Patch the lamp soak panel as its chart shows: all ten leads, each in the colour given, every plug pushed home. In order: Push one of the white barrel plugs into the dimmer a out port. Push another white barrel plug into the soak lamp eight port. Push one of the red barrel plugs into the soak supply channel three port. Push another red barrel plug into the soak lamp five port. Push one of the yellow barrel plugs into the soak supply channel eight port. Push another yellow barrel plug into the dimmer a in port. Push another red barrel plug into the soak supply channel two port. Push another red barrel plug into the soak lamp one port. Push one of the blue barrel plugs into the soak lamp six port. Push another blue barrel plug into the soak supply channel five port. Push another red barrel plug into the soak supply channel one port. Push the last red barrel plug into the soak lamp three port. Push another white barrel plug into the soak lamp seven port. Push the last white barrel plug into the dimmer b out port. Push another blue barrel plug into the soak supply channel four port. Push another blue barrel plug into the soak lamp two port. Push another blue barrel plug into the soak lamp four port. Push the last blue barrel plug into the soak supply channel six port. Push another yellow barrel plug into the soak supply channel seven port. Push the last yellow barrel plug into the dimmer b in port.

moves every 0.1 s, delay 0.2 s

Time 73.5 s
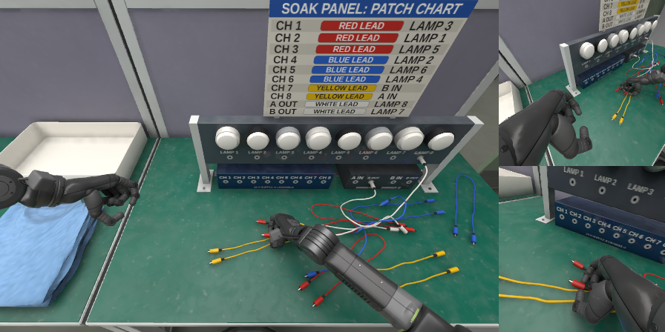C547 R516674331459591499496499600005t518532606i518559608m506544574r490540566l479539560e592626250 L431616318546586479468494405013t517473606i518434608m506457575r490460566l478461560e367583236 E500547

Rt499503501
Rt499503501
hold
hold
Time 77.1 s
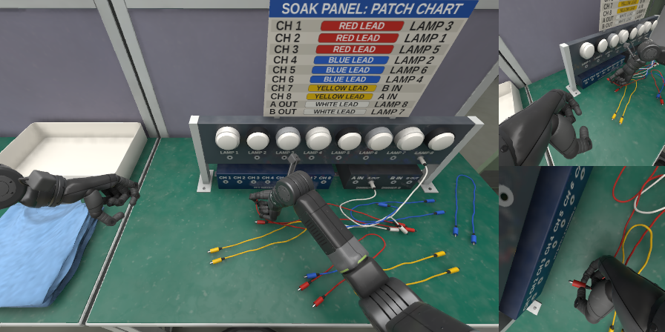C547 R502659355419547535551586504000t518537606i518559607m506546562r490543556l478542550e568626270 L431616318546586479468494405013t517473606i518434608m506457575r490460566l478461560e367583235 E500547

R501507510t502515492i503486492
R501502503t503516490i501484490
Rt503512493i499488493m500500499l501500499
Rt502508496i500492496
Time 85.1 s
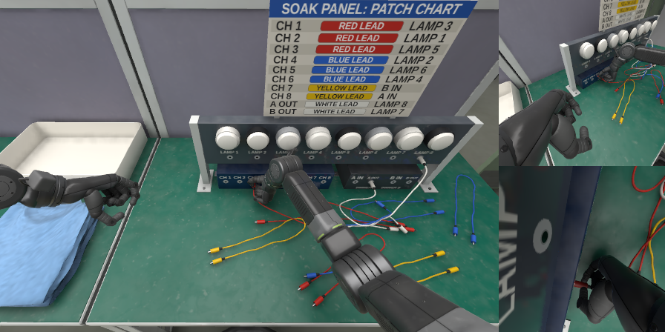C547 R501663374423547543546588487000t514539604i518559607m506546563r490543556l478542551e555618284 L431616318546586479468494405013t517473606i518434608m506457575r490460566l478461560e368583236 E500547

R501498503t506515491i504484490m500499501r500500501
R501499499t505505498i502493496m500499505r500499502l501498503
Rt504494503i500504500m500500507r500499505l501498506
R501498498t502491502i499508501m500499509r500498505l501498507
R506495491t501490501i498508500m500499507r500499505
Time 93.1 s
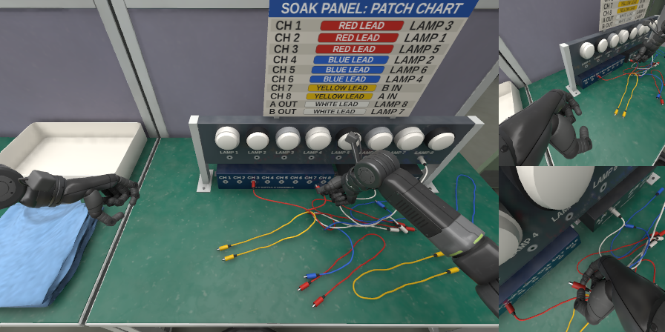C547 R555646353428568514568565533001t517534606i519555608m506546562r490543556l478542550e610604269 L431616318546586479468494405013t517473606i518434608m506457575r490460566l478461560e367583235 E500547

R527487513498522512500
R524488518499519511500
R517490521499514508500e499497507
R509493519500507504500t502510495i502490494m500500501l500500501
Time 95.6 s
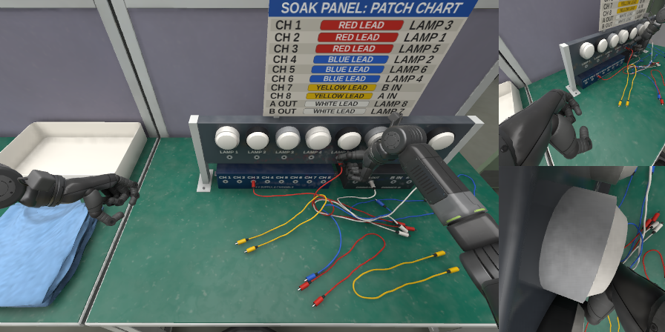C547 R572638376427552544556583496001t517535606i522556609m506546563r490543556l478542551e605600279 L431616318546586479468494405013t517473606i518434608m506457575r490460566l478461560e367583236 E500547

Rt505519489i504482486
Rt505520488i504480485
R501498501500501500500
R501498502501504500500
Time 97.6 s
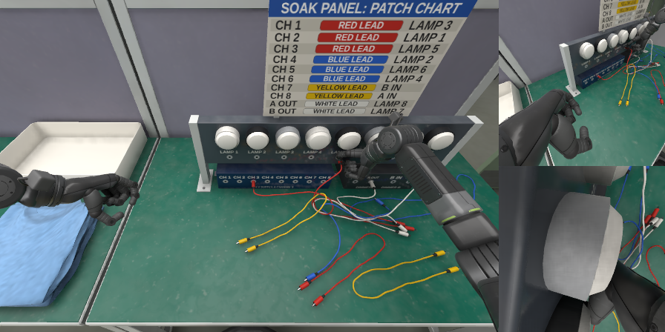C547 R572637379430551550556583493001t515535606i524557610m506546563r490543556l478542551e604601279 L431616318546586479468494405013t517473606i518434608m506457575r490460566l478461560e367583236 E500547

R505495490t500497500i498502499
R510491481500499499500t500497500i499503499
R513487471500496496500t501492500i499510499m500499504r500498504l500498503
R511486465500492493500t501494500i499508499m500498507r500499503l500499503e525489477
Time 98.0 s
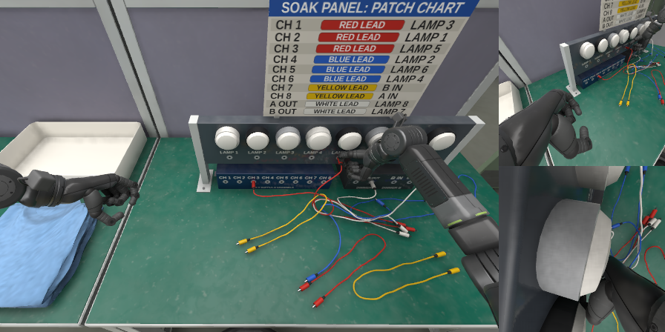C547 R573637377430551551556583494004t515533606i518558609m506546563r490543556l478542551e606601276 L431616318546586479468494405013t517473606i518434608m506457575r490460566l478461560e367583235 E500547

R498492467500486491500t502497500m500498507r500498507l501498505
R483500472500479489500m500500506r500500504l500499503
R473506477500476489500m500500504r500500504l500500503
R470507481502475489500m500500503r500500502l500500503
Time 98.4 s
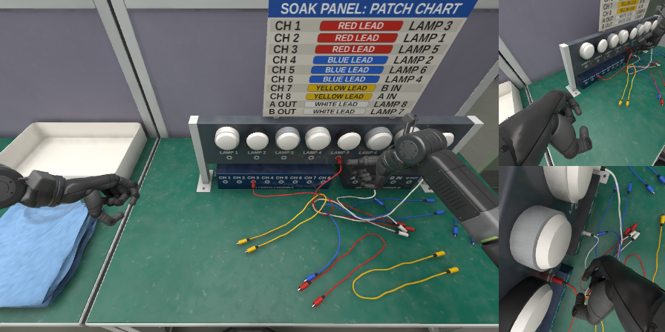C547 R575633363430558541565576503013t516527606i517567608m506543570r490541561l478540555e614598269 L431616318546586479468494405013t517473606i518434608m506457575r490460566l478461560e367583236 E500547

R470508482503475490500r500500502l501500502
R470508481503474490500
R469508481504474490500r500499501l501500501
R470508482505475491500r500499501
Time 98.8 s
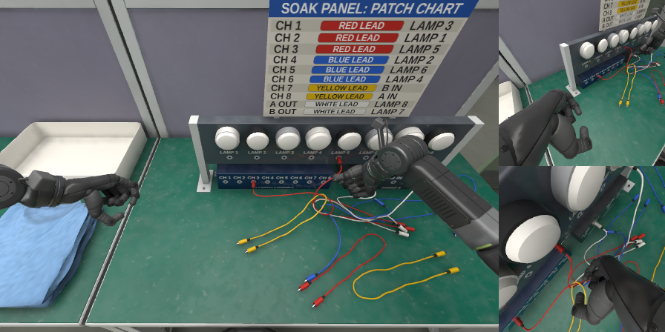C547 R563637354429569517570565529013t517527606i517567608m506543574r490541564l478540558e615598268 L431616318546586479468494405013t517473606i518434608m506457575r490460566l478461560e367583235 E500547

R469509482506475492500l500499501
R470509482507475492500r500500501
R469508481508475493500
R469508481508475494500
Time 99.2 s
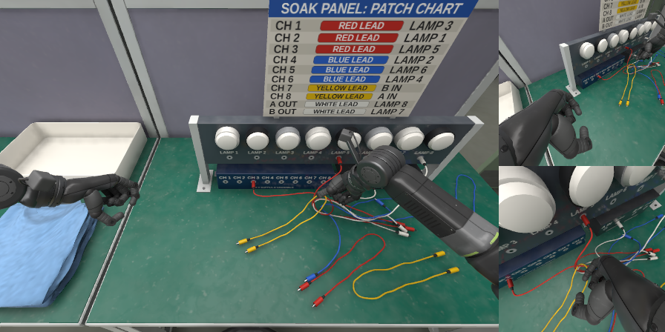C547 R551641346436577498562553558013t517527606i517567608m506543574r490540566l479539559e613600269 L431616318546586479468494405013t517473606i518434608m506457575r490460566l478461560e367583235 E500547

R469509481509475494500e497503501
R470509482509476495500
R469508482510475496500
R469508482510475497500
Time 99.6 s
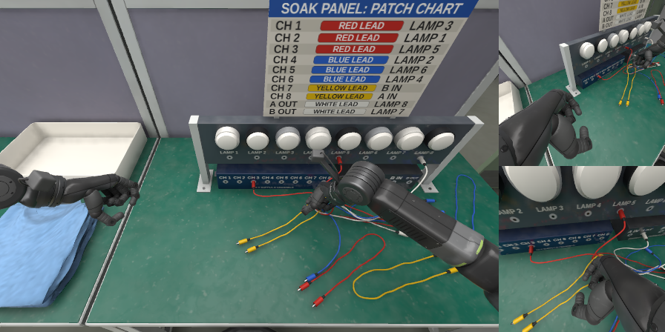C547 R540644339445583488545541579013t517527606i517567608m506543574r490540566l478539560e611602269 L431616318546586479468494405013t517473606i518434608m506457575r490460566l478461560e367583235 E500547

R470509481510475498500
R470509481510476499500
R470508482511476500500
R469508482511475500500
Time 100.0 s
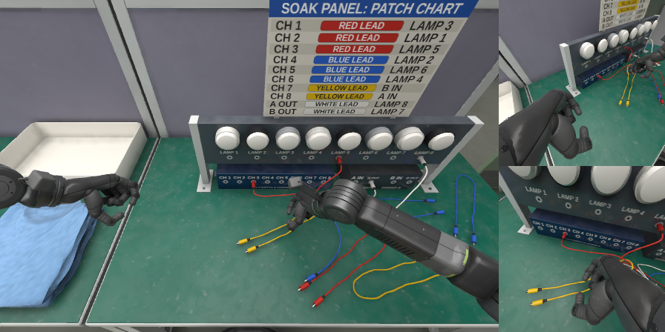C547 R526649330457588482511525596013t517527606i517567608m506543574r490540566l478539560e609604269 L431616318546586479468494405013t517473606i518434608m506457575r490460566l478461560e367583235 E500547

R469510481511475501500
R470514482510476502500
R473520483509478503500e493505502
R477525486508481504500
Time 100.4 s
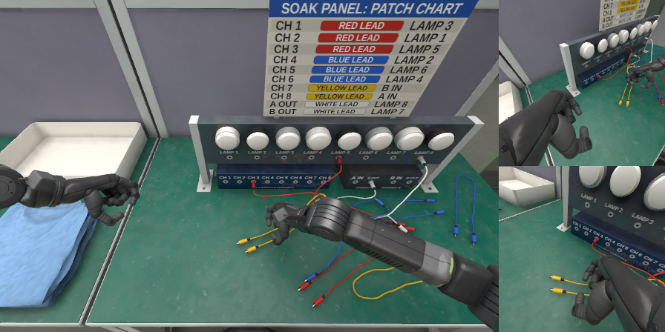C547 R513653322463591481476510597013t517527606i517567608m506543574r490540566l478539560e607607269 L431616318546586479468494405013t517473606i518434608m506457575r490460566l478461560e367583235 E500547

R486525491505488503500
R494522495502494502500
R499512499
R501505500500500500500
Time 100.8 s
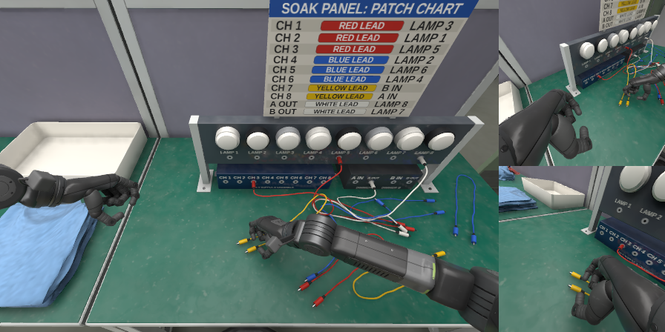C547 R504663318464591481454500589013t517527606i517567608m506543574r490540566l478539560e604610269 L431616318546586479468494405013t517473606i518434608m506457575r490460566l478461560e367583235 E500547

hold
hold
R499508504500499500500
R498517507500498500500
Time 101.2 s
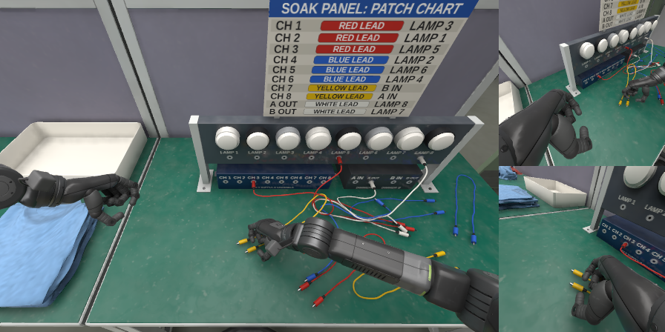C547 R504665317464591481454500589013t517527606i517567608m506543574r490540566l478539560e603611269 L431616318546586479468494405013t517473606i518434608m506457575r490460566l478461560e367583235 E500547

R497520507500498500500
R498517505
R500513502
R501510500
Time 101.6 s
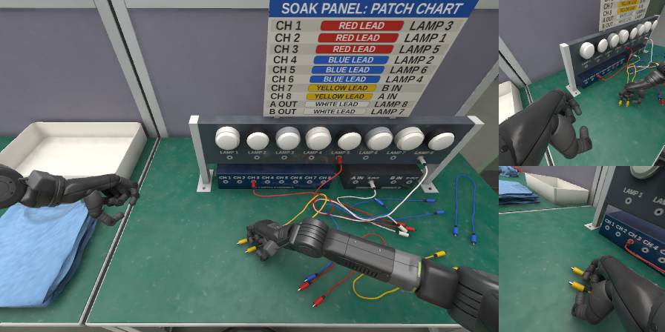C547 R503671320464591480451500587013t517527606i517567608m506543574r490540566l478539560e600612270 L431616318546586479468494405013t517473606i518434608m506457575r490460566l478461560e367583235 E500547

hold
hold
hold
R501505499
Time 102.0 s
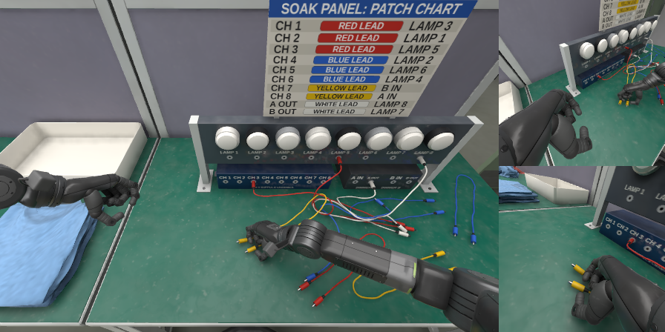C547 R503674321464591482452498587012t517527606i518566606m506543574r490540566l478539560e599613271 L431616318546586479468494405013t517473606i518434608m506457575r490460566l478461560e367583236 E500547

Ri499502502
Ri499502503
Ri499503503
hold
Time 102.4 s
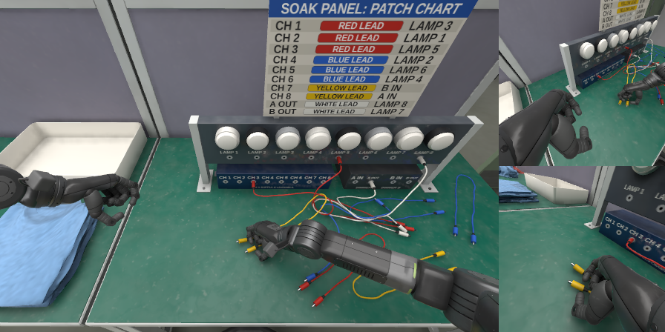C547 R503674321464591482452498588012t517527606i518565606m506543574r490540566l478539560e599613270 L431616318546586479468494405013t517473606i518434608m506457575r490460566l478461560e367583236 E500547

hold
Rt500505500i500497501
Ri500496501
hold
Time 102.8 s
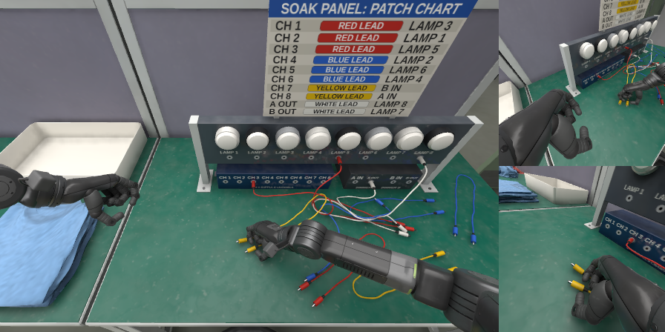C547 R503674321464591482452498588012t517527606i518565607m506543574r490540566l478539560e599613270 L431616318546586479468494405013t517473606i518434608m506457575r490460566l478461560e367583236 E500547

Rt501503501i501496501
Rt501502500i501496500
Rt500502500i500496500
Rt500503500i500496501
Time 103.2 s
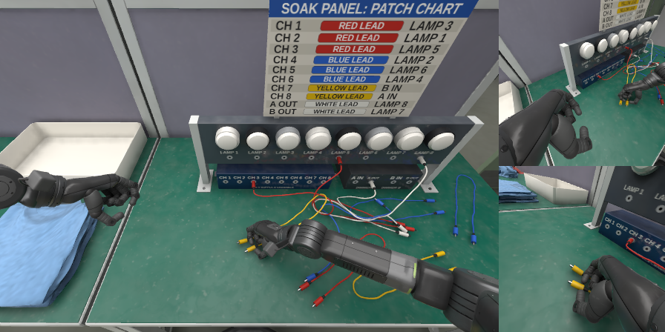C547 R503674321464591482452498588004t517532607i518560608m506543574r490540566l478539560e599613270 L431616318546586479468494405013t517473606i518434608m506457575r490460566l478461560e367583235 E500547

Rt500503500i500496501
Rt500503498i500497499
Rt501511494i502490494m500500498r500500497l500501498
Rt503519489i504483489m500500497l501500497
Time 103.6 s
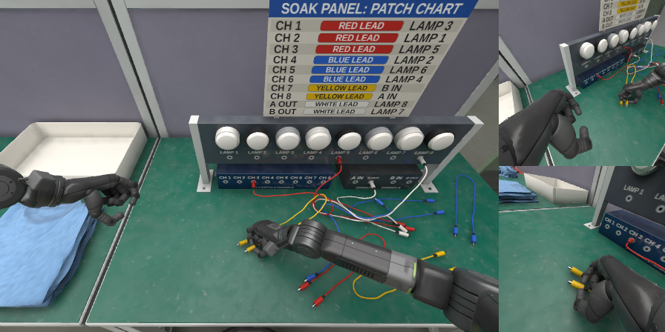C547 R503673321463591482452498588001t517534607i518557608m506543574r490540566l478539560e599613270 L431616318546586479468494405013t517473606i518434608m506457575r490460566l478461560e367583236 E500547

Rt503520488i504482488m500500497r500500497l501501497
R501502496m500500497r500500497l501501497
R501497496m500500497r500500497
R503490498498501499500m500500497r500500497l500500498
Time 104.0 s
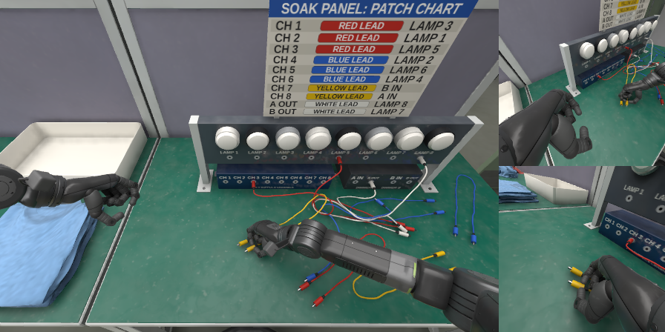C547 R503673321464591482452498588000t518536606i518557607m507543571r490540563l479540556e599613270 L431616318546586479468494405013t517473606i518434608m506457575r490460566l478461560e367583236 E500547

R506481502499504499500i504481487m500500497r500500497l500500498
R512474506498510499500
R520470509497518499500m500500497r500501497l500501498
R526472512497524499500
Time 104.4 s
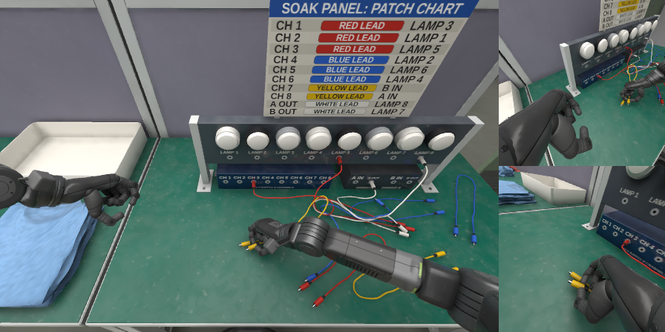C547 R504668321464592482455500589000t518536606i519557608m507543567r490540559l479540554e600612270 L431616318546586479468494405013t517473606i518434608m506457575r490460566l478461560e367583235 E500547

R528478513496526499500e509500488
R529483514495527500500m500501498r500501499l500501499e506500492
R530486514494527500500
R528490513492526500500
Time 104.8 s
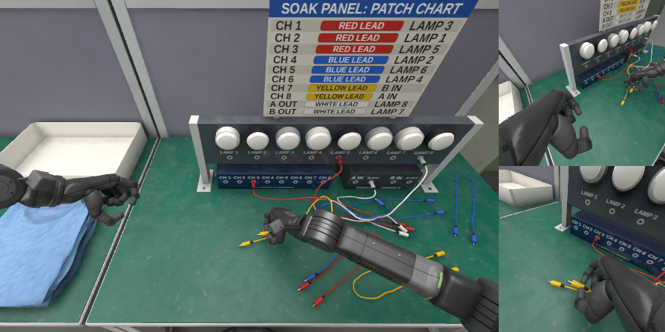C547 R514658326460591490487506599000t518536606i519557608m507544564r490541557l478541552e604612265 L431616318546586479468494405013t517473606i518434608m506457575r490460566l478461560e367583236 E500547

R528492514491526501500r499501499
R527494514490525502500
R527496513489525503500
R527498513489525504500
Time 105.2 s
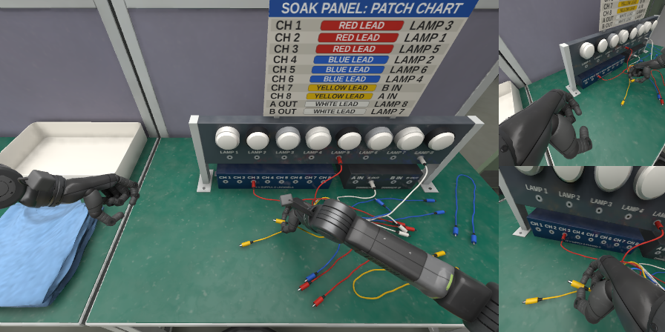C547 R526654332456590495524517596000t518536606i519557608m507544563r490542556l478542551e605612263 L431616318546586479468494405013t517473606i518434608m506457575r490460566l478461560e367583235 E500547

R527500512489525506500
R526500512489524507500e500499501
R525501512489524508500e501498502
R525501513490523509500
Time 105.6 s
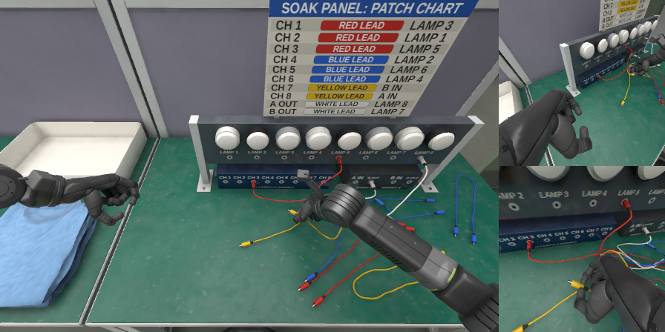C547 R536653337448586498554534577000t518536606i519557608m507544563r490543556l478542551e604613263 L431616318546586479468494405013t517473606i518434608m506457575r490460566l478461560e367583235 E500547

R525502512490523511500
R525502511490522512500
R524503511491522513500
R523504511492522514500
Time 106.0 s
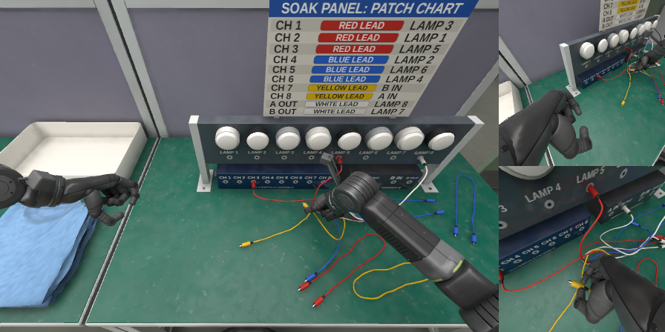C547 R546654342437578505569552550000t518536606i519557608m507544563r490543556l478542551e604612263 L431616318546586479468494405013t517473606i518434608m506457575r490460566l478461560e367583235 E500547

R522505511493521516500
R522506512494521517500
R522508513496521518500
R520511516497519517500
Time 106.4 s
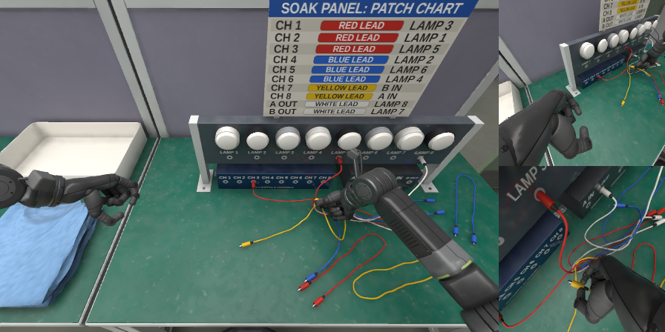C547 R554655348425564518567571522000t518536606i519557608m507544563r490543556l478542551e604614261 L431616318546586479468494405013t517473606i518434608m506457575r490460566l478461560e367583235 E500547

R519515521498518516500
R515516522499514512500
R509515520500509507500
R504511515500504503500
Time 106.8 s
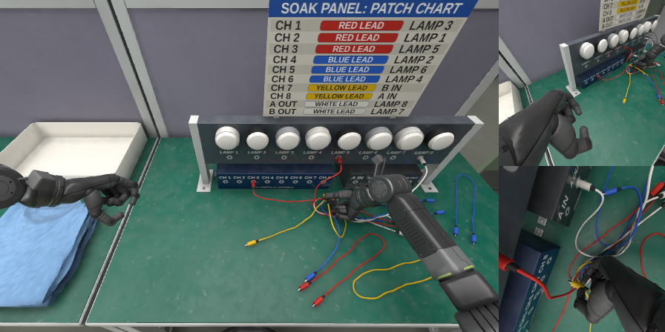C547 R562660356419547537551586503000t518536606i519557608m507544563r490543556l478542551e602616259 L431616318546586479468494405013t517473606i518434608m506457575r490460566l478461560e367583235 E500547

R501505507
hold
hold
hold
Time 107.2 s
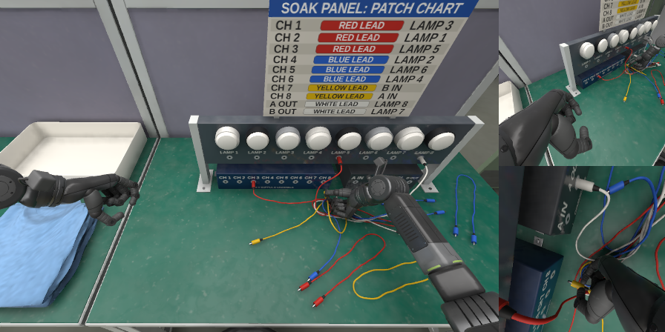C547 R564664361419543541547588500000t518536606i519557608m507544563r490543556l478542551e598617262 L431616318546586479468494405013t517473606i518434608m506457575r490460566l478461560e367583235 E500547

hold
hold
hold
hold
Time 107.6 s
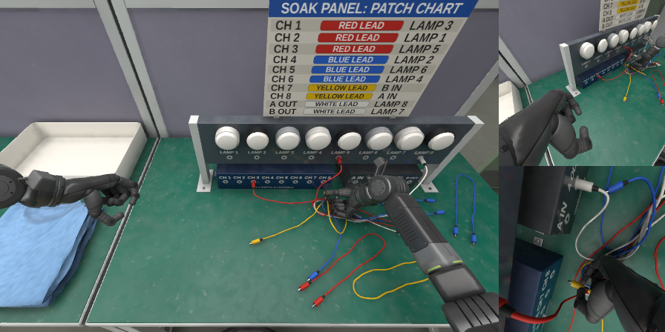C547 R563663361420543541547588500000t518536606i519557608m507544563r490543556l478542551e598617262 L431616318546586479468494405013t517473606i518434608m506457575r490460566l478461560e367583235 E500547

hold
hold
R501499507
R502498513
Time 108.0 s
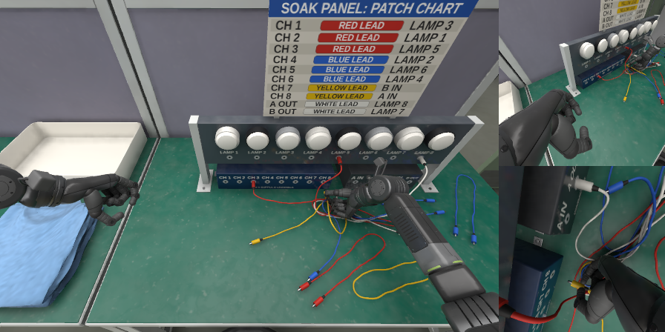C547 R563664361420543541547588500000t518536606i519557608m507544563r490543556l478542551e598617262 L431616318546586479468494405013t517473606i518434608m506457575r490460566l478461560e367583235 E500547

R502498517499500501500
R501499517
R500499514500501500500
R500499509
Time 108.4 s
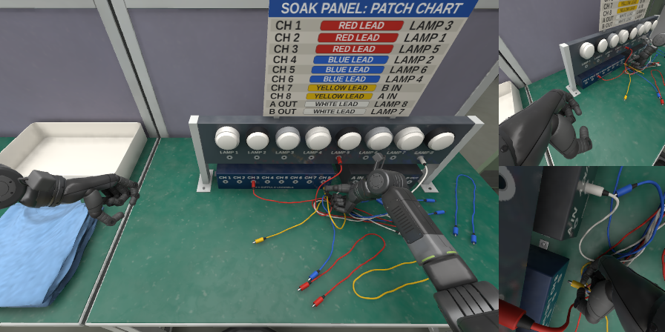C547 R564663366419543540547588499000t518536606i519557608m507544563r490543556l478542551e597616266 L431616318546586479468494405013t517473606i518434608m506457575r490460566l478461560e367583235 E500547

R501499505
R502498505
R502498504
R501498505
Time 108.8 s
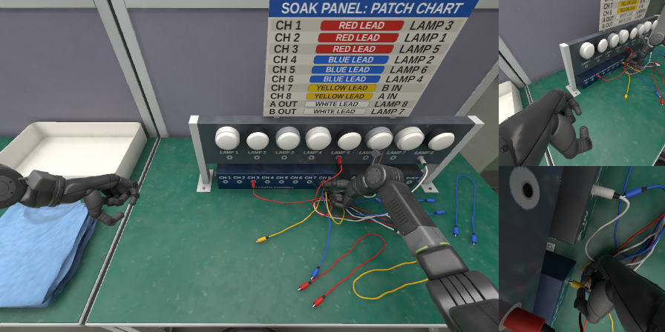C547 R564663369420543541547588499000t518536606i519557608m507544563r490543556l478542551e595615271 L431616318546586479468494405013t517473606i518434608m506457575r490460566l478461560e367583235 E500547

hold
hold
hold
hold
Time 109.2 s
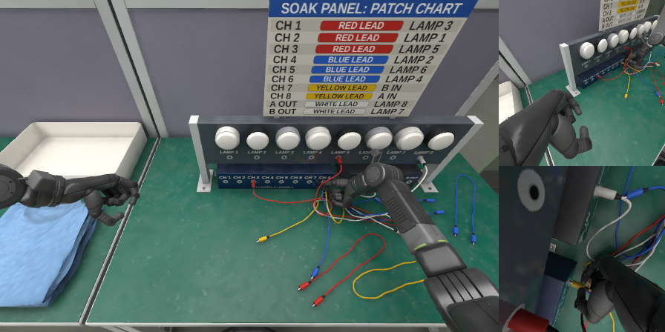C547 R564663370420543541547588499000t517536606i519557608m507544563r490543556l478542551e594615272 L431616318546586479468494405013t517473606i518434608m506457575r490460566l478461560e367583236 E500547

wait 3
R501497503499500500500
R501497503498501500500
R501497505
R501497506
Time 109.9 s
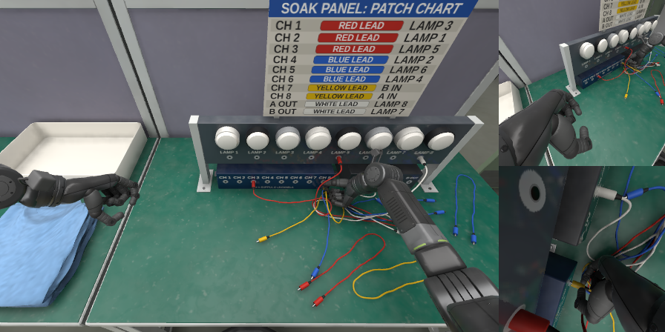C547 R564663371420544541547588498000t517536606i519557608m507544563r490543556l478542551e594615272 L431616318546586479468494405013t517473606i518434608m506457575r490460566l478461560e367583236 E500547

R501497508
R501497509
R501497510
R501496510
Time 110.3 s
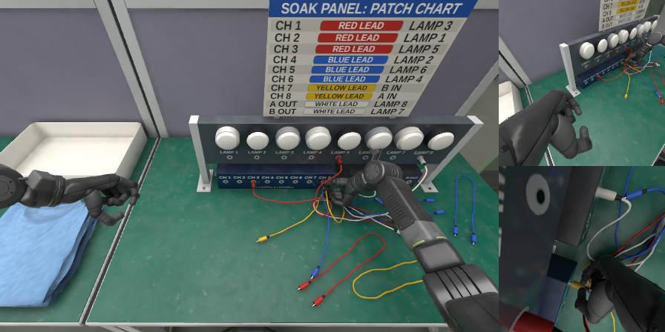C547 R564663371420544540547588496000t516537606i519557608m507544563r490543556l478542551e593614274 L431616318546586479468494405013t517473606i518434608m506457575r490460566l478461560e367583236 E500547

hold
R500497507
hold
hold
